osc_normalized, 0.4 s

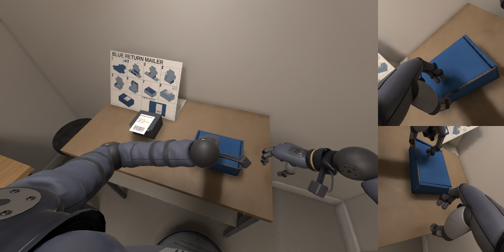R 444 -187 116, 6 0 -100, 57 82 3, 41, tips 15 19 124, 24 75 125, 6 75 125, -10 40 66, -22 39 60. L 437 29 97, 4 0 -100, -100 0 -4, 39, tips 14 -20 124, 24 -74 126, 6 -74 125, -10 -41 66, -21 -39 60. Base. Head 17 49. Camera 125 23 613, 63 20 -75, 30 -96 0

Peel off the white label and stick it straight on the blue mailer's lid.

[0.000, 0.000, 0.000, 0.000, 0.000, 0.000, 0.15, 0.000, 0.000, 0.000, 0.000, 0.000, 0.000, 0.000, 0.000, 0.000, 0.000, 0.000, 0.000, 0.000, 0.000, 0.000, -0.002, 0.000, 0.075, 0.008, -0.033, 0.000, 0.18, 0.000, 0.000, 0.000, -0.007, -0.008, 0.000, 0.000, 0.000, 0.000, 0.000, 0.000, 0.000, 0.000, 0.000, 0.000, 0.000, 0.000, 0.000, 0.000, 0.000]
